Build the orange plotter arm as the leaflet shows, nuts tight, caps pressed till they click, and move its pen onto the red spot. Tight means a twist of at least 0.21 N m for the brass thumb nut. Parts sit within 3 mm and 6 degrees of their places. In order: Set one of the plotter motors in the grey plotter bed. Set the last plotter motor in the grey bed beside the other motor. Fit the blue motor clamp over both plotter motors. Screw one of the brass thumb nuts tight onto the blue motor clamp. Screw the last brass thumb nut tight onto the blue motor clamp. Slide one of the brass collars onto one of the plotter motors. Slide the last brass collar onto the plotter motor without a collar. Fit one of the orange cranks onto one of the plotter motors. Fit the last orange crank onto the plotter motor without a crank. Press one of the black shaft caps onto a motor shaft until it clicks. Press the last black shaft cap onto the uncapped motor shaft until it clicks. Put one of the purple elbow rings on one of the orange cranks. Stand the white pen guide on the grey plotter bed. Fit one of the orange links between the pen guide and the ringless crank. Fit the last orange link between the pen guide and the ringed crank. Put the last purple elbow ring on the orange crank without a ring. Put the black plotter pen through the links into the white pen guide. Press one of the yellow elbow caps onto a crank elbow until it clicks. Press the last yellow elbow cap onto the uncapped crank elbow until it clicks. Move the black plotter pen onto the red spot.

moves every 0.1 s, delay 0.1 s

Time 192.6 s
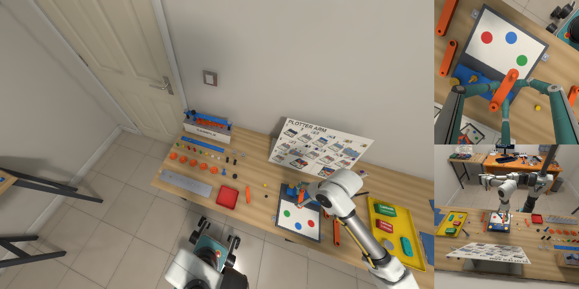C560 R600693283500600500406500534032t500480701i521510699m479510699e625644198

R500502499497499498500
R504506498493498495500
R506510498491498494500
R505513498
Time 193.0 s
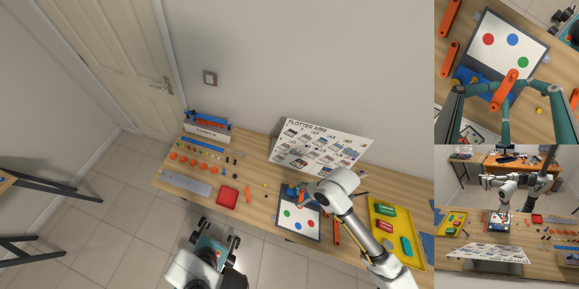C560 R601694282503600496406504533032t500480701i521510699m479510699e625644200

R502511498
hold
R499502499500500499500
hold
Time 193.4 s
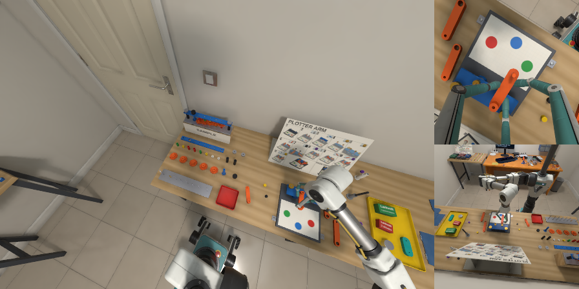C560 R602698281506599492405508532032t500480701i521510699m479510699e625645202

hold
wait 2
R498501499
R499503499
R499505499
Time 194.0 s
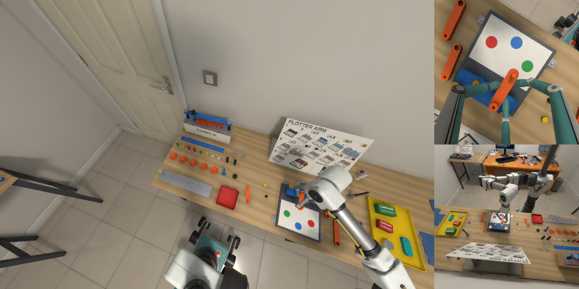C560 R602698281506599492406508532032t500480701i521510699m479510699e625645202

R499506500
R499506500
R499506500
R499506499
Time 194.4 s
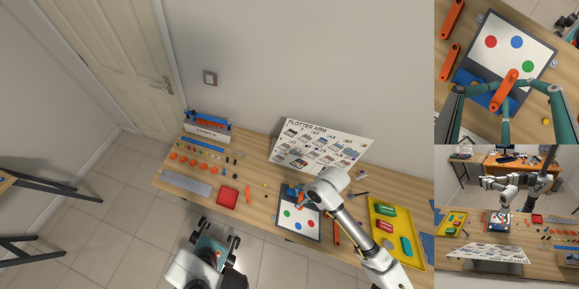C560 R602700281506599492406508532032t500480701i521510699m479509699e625646202

R498507499
R498507499
R498507500e500501499
R499506500
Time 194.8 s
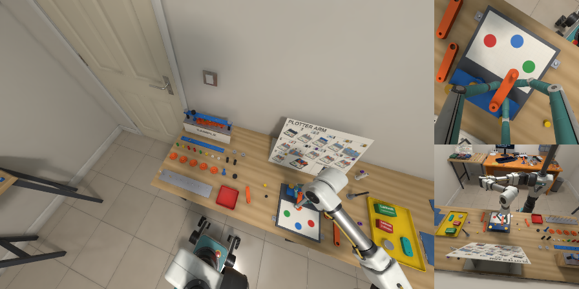C560 R602703281506599492406508532032t500480701i521510699m479510699e625647201

R499506500
hold
hold
R499499500
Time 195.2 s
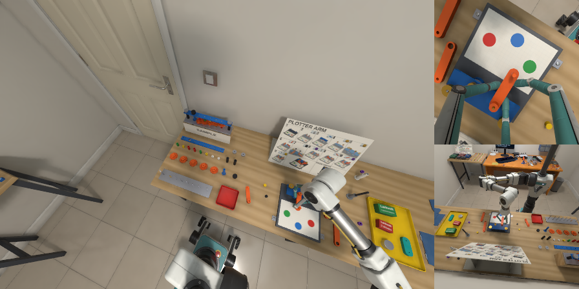C560 R602705282506599492406509532032t500480701i521510699m479509698e625647201

hold
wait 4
R498499499t500512497i500502501m500502501
R498498499t500504499i500501500m500501500
Rt500499500i501499500
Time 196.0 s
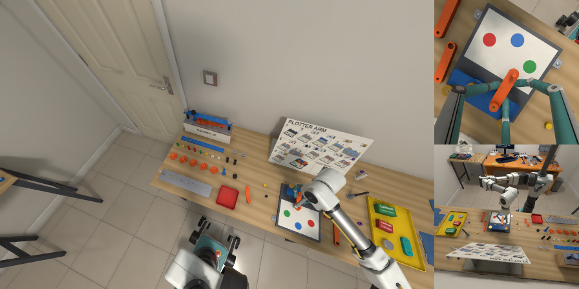C560 R602704282506599492406509532032t500480701i521511699m479510699e625647201

Rt500497500i502497499m499498499
Rt500497500i503498500m498499500
Rt500498500i503500500m497500500
Rt500494499i506503500m494503500
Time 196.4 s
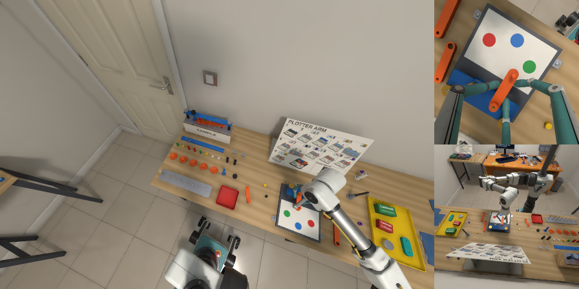C560 R602704281506599492406508532035t500477701i522511699m478511698e625647201

Rt500489499i508506500m491506500
Rt500491499i506505501m493506501
Rt500496500i502503501m498503501
R498493500t500496500i503503501m497503501
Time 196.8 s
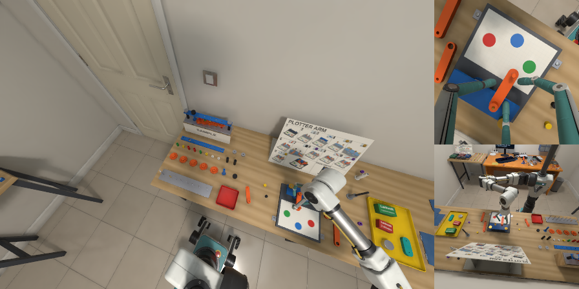C560 R602704281506599492406508532055t500467700i530516699m470516699e625647201

R496483500i501501500m499501500
R485476502500499500500
R467474505501497501500
R447480509501494502500e495480521
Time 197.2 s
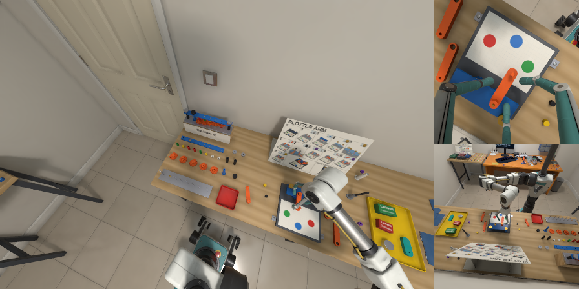C560 R601701281506599492405508532061t500463700i532518700m468518699e625646202

R432489511501492502500e493478528
R423495512502490502500e491481534
R418500512502489503500e489488540
R417504512503489503500e487493544
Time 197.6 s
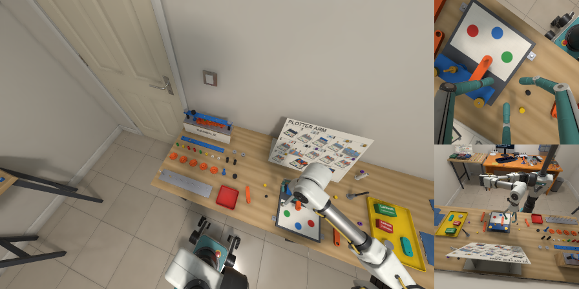C560 R582696285505600494403507524061t500463700i531518700m468518699e623639211

R418506512503489504500e484496547
R423510511503489504500e483499545
R433513509503489504500
R446516507503490503500
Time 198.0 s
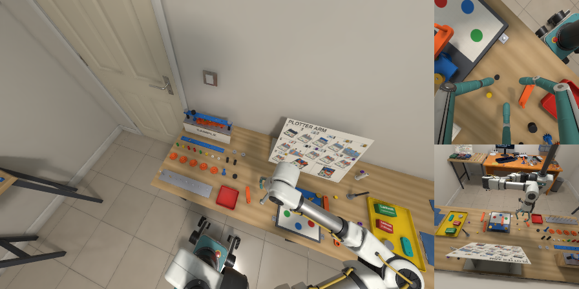C560 R556698289503600497401503512061t500463700i531518700m468518699e618636227

R460518505502491502500
R474515503
R485509501501497501500
hold
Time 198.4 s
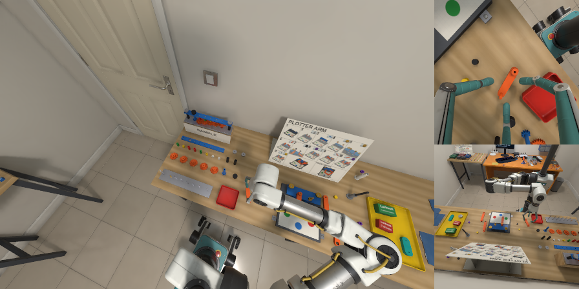C560 R542704291501600499400501502061t500463700i531518700m468518699e614639237

R497501500
hold
hold
R499507501
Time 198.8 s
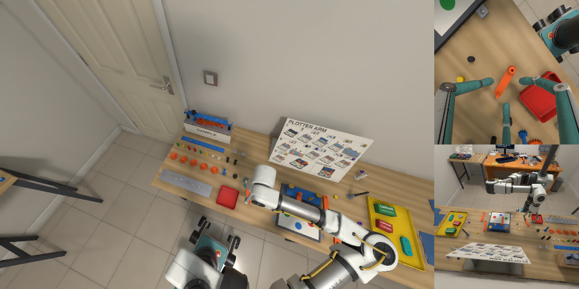C560 R540705292500600500400500501061t500463700i531518700m468518699e614640238

R499516501
R499526501
R499530501
R499528500
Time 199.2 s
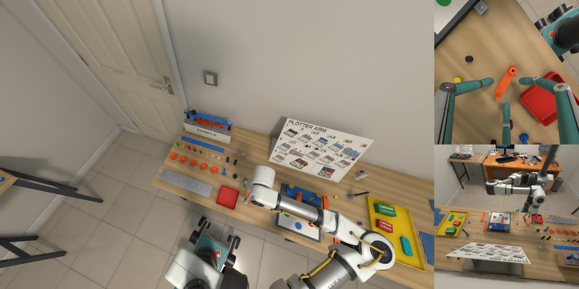C560 R540711292500600500400500501061t500463700i531518700m468518699e614644238

R499522499
R498514499
hold
hold
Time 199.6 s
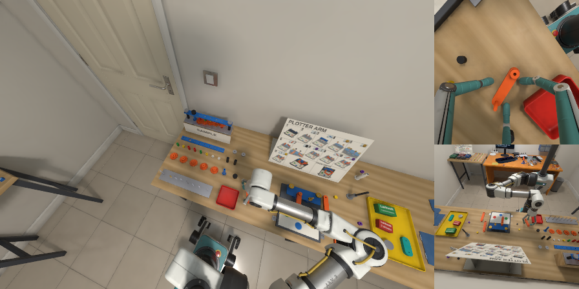C560 R540718292500600500400500501061t500463700i531518700m468518699e614647238

hold
hold
Rt500508502i490494500m510494500
Rt500512499i489495500
Rt500514498i489495500m509495500
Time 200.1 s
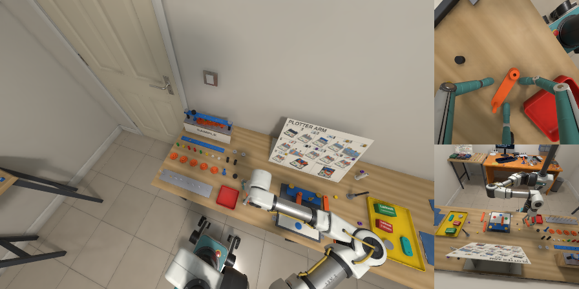C560 R540718292500600500400500501051t500466701i527515700m473515699e614648239

Rt500517496i495497500
Rt500512498i499499500
Rt500510500
Rt500509500i501498500
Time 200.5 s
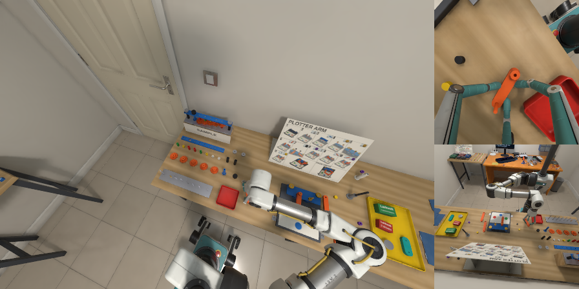C560 R540718292500600500400500501033t500482698i520513700m479514700e614648239

Rt500510499i502497499m501496499
Rt500512498i503495499m501493499
Ri502492499m501490499
Ri502490499m500488499
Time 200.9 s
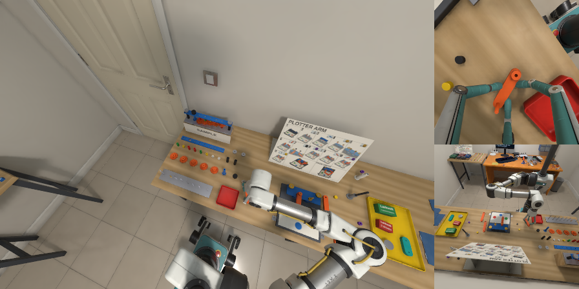C560 R540718292500600500400500501033t500484700i521515699m479515700e614648239

Ri501488499m500486498
hold
hold
R501487500500503500500e503492495
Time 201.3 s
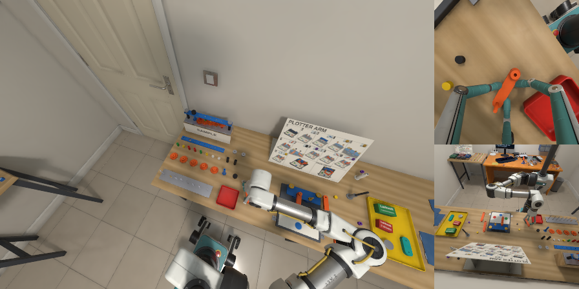C560 R540718292500600500400500501032t500483701i522512699m479513699e614648239

R505473499500508500500e503483492
R512455498500520500500e505472484
R522444496500531500500
R540443495500542501500
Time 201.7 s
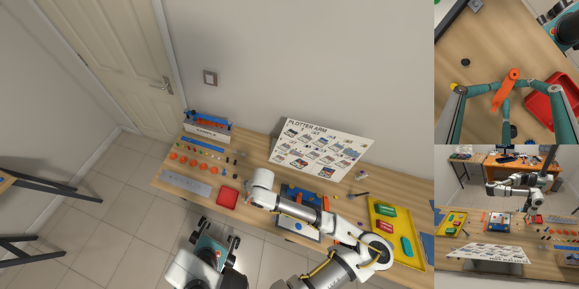C560 R542711291500600500400500509032t500482701i521512699m478511699e614643236

R559451492499547501500
R575465491499550501500
R584477489499551500500e519498438
R587486488499552500500
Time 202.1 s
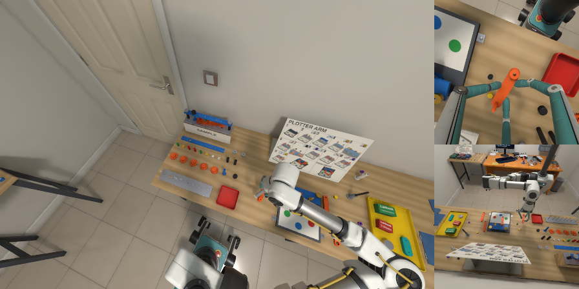C560 R559696290499600500417499555032t500482701i521511699m478511699e620636222

R588490488499552499500
R589491488500552499500
R589492488500552499500
R589492488500552499500e504507466
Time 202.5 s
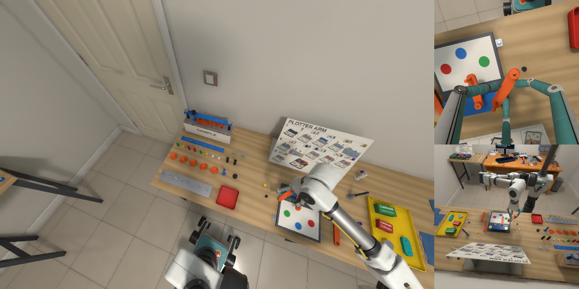C560 R587692287498600500461499592032t500482701i521511699m478511699e624637204

R587493488499551499500e502504473
R580495489499551499500
R570499490499550499500
R556503492500543498500
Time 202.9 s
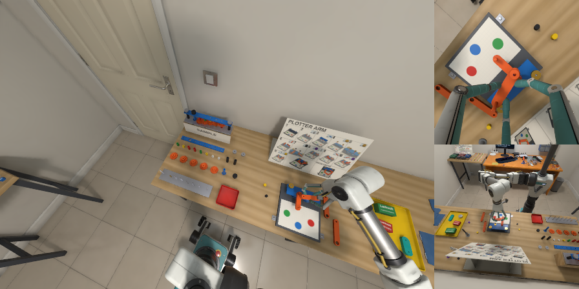C560 R616690284498600500518500598032t500482701i521511699m478511699e625640195

R542506494500533498500
R524504496500520498500
hold
hold
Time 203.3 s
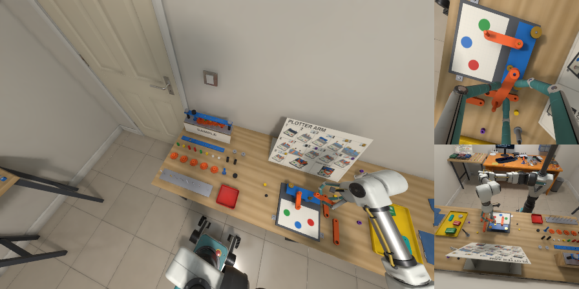C560 R632692283499600500556500583032t500482701i521511699m478511699e625642193

R500499500
hold
hold
R495503498496500502500
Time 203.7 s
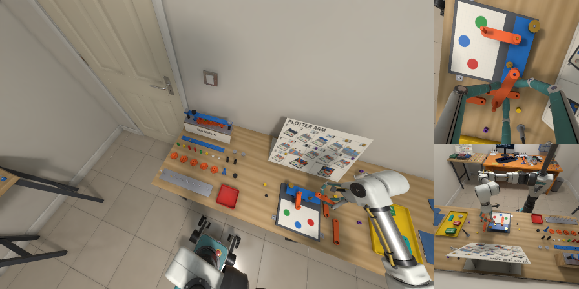C560 R633693283500600500559500581032t500482701i521511699m478511699e625642193

R491508496493501504500
R491512496493501505500
R493513497495501503500
R496508498
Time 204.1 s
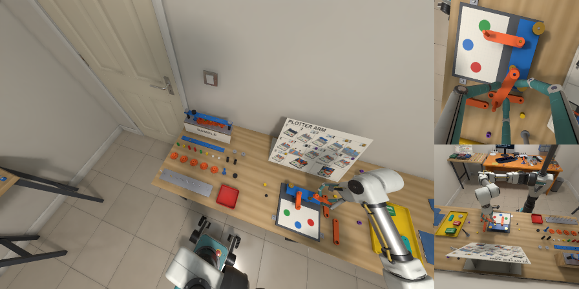C560 R631696281496600494559507580032t500482701i522511699m478511699e625642195

hold
hold
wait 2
R499500500
R499502500
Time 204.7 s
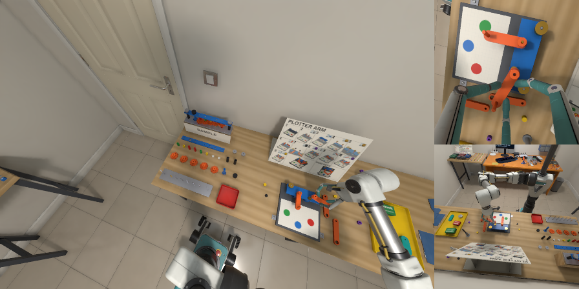C560 R631698281495600493559509580032t500482701i522511699m478511699e625643196

R499504499
R498505499
R498505499
R498505500
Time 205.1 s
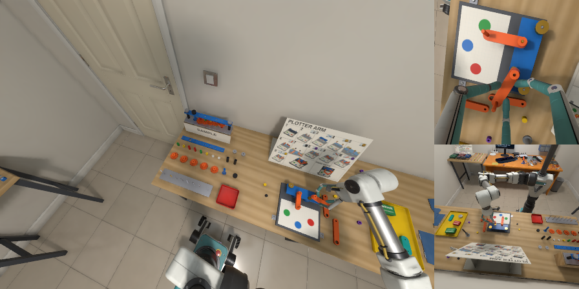C560 R631699281495600493559509580032t500482701i522511699m478511699e626643196

R499505500
R499505500
R499505499
R499505499
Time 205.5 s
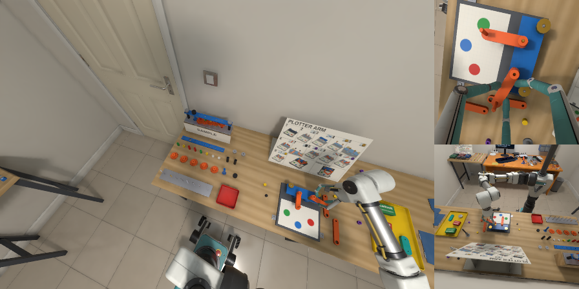C560 R631701281495600493559509580032t500482701i522511699m478511699e626644195

R499505499e500499498
R499505500e500499498
R499505500
R499505500
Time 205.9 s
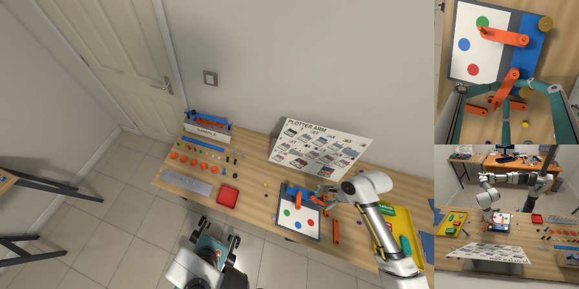C560 R630703281495600493559509580032t500482701i522511699m478511699e626644195

R498504499
hold
hold
hold
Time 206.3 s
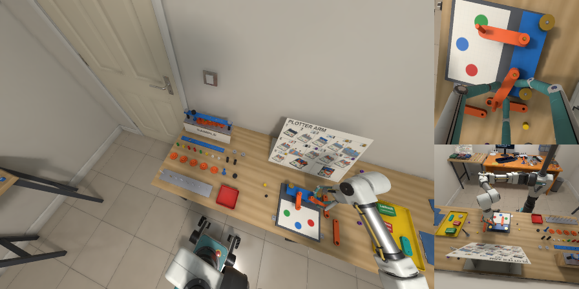C560 R630704280495600493559509580033t500481701i522511699m478511699e625644194

Rt500510497i499501500m500501500
Rt500503499i500501500
Rt500499500i501500500m499500500
Rt500497500i502499500m498498500
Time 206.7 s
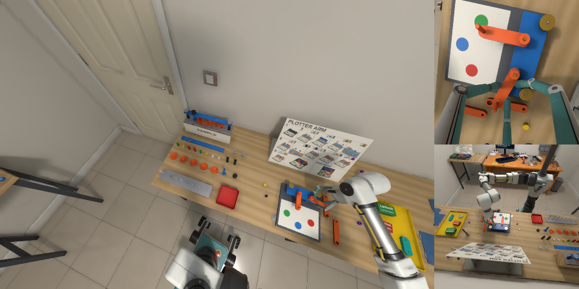C560 R630705280495600493559509580033t500483701i521513699m479514699e625644194

R499498500t500497500i502499500m497499500
Rt500498500i503500500m497500500
Rt500494500i506502500m495502500
Rt500487499i510505500m491505500
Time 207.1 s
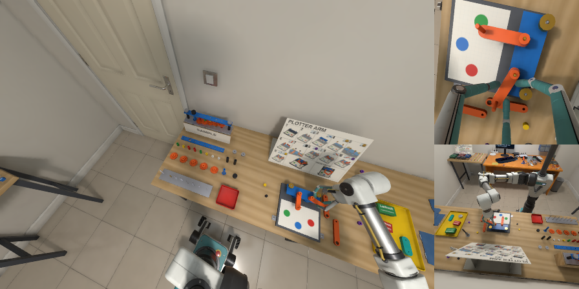C560 R630705280495600493559509580038t500478701i523513699m476513700e625644194

Rt500489498i508505500m493505500
Rt500495499i503503500m497503500
R498497500t500500499i498500500m502500500
R497486500i497499500m503498500
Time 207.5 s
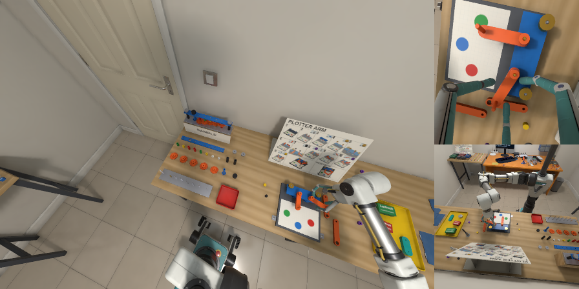C560 R630704280495600493559509580058t500467700i532518699m469518700e625644194

R493473500500499500500i497498500m503498500
R479462503501497500500i498499500
R460459506502494500500
R438469509502489500500
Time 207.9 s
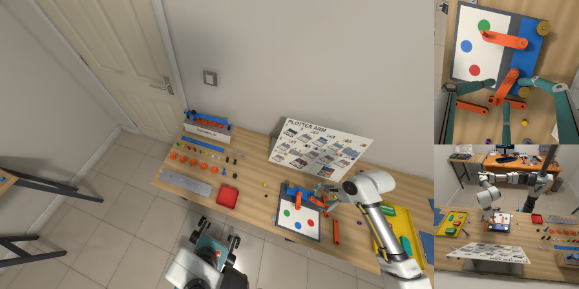C560 R627697281495600493558508581053t500467699i529516699m472516700e625641196

R421484511502486500500e498490514
R412498512502483499500e497490520
R409507513502483499500
R409514513503482500500
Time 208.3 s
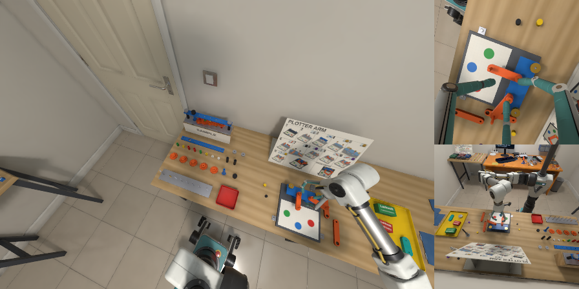C560 R606691284497600495547506588053t500467699i529516699m472516700e624637199

R412520512503482500500
R424530510503482500500e495505533
R438537508503483500500e496509528
R456538505502486500500
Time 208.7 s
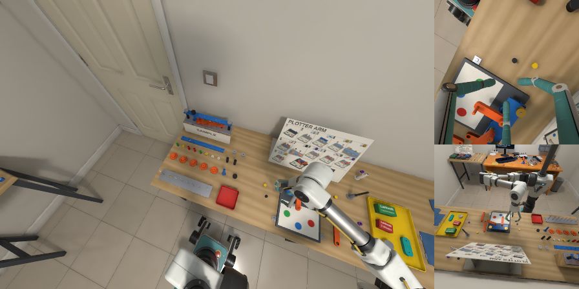C560 R576699288500600498526502597053t500467699i529516699m472516700e622637213

R471533503502489500500
R484521501
hold
hold
